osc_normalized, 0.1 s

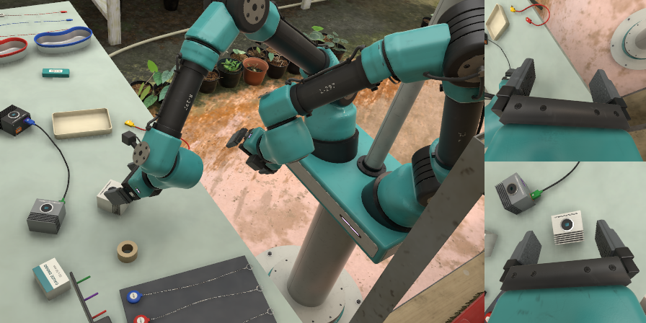R 674 -187 95, 44 -60 -66, -81 -59 0, 94. L 406 -67 195, -4 -64 -77, -58 64 -50, 94. Camera 957 539 956, -48 -54 -70, -83 54 15

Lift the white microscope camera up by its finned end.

[0.009, -0.015, -0.086, 0.001, 0.000, 0.011, -1.00, 0.000, 0.000, 0.000, 0.000, 0.000, 0.000, -1.00]
